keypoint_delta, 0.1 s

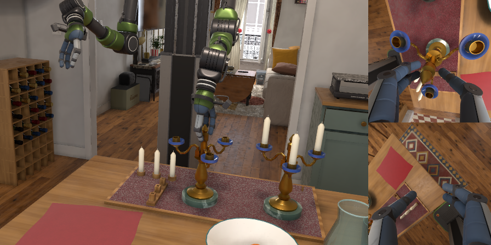R -411 215 1347, -13 94 -32, -63 17 76, 51, tips 0 -35 145, 12 33 146, -12 33 146. L 86 381 1122, 8 98 18, -41 20 -89, 35, tips 0 27 145, 12 -26 147, -12 -25 147. Base. Camera 632, 2 30 96, 100 -6 0

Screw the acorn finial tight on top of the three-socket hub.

R500500500497501504503499497t500500500i500499500m500499500 L500500500504498509497502492t500495500i500505500m500506500 B500500500
